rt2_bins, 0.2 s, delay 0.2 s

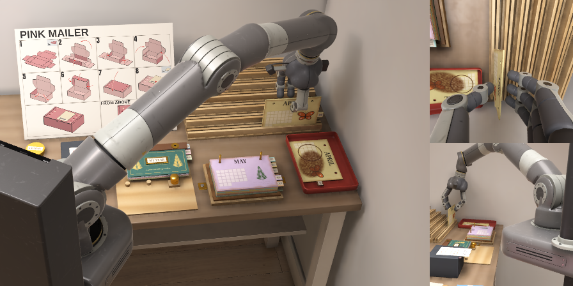R 796 -242 124, 20 14 -97, 81 53 24, 25, tips 0 -27 176, 30 21 179, 0 21 178, -30 21 178. Base. Camera -727 -589 1363, 69 26 -68, 40 -91 6

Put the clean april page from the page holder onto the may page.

0 128 128 128 128 128 128 227 128 129 129 128 127 129 128 127 129 128 127 129 128 128 128
